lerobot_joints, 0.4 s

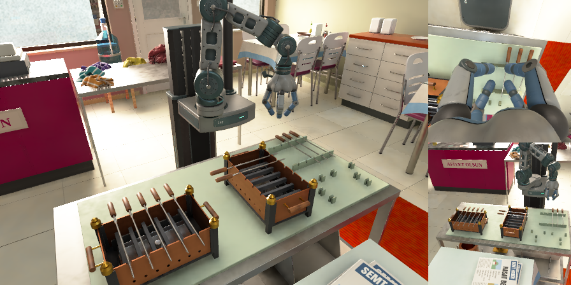R joints 29 -89 -2 127 1 55 8, 346 163 170, 0 -1 -100, 62 78 0, 35, tips 0 -27 157, 27 0 158, 0 27 157, -27 0 157. Torso joints 571. Base. Camera 1155 -561 623, -78 40 -49, 48 88 -3
{"j1.pos": 28.6, "j2.pos": -89.1, "j3.pos": -2.2, "j4.pos": 127.1, "j5.pos": 0.9, "j6.pos": 55.5, "j7.pos": 8.4, "grip.pos": 22, "thumb_x.pos": 0.0, "thumb_y.pos": -27.0, "thumb_z.pos": 157.2, "index_x.pos": 27.2, "index_y.pos": 0.0, "index_z.pos": 157.5, "middle_x.pos": 0.0, "middle_y.pos": 27.3, "middle_z.pos": 157.1, "ring_x.pos": -27.0, "ring_y.pos": 0.0, "ring_z.pos": 157.4, "t1.pos": 571.0, "forward.pos": 0.0, "left.pos": 0.0, "turn_left.pos": 0.0}

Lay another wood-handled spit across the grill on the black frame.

{"j1.pos": 24.6, "j2.pos": -89.5, "j3.pos": 8.5, "j4.pos": 130.8, "j5.pos": 0.1, "j6.pos": 40.7, "j7.pos": 19.8, "grip.pos": 22, "thumb_x.pos": 0.0, "thumb_y.pos": -26.5, "thumb_z.pos": 157.8, "index_x.pos": 27.2, "index_y.pos": 0.0, "index_z.pos": 157.8, "middle_x.pos": 0.0, "middle_y.pos": 27.4, "middle_z.pos": 157.0, "ring_x.pos": -26.5, "ring_y.pos": 0.0, "ring_z.pos": 157.4, "t1.pos": 571.0, "forward.pos": 0.0, "left.pos": 0.0, "turn_left.pos": 0.0}
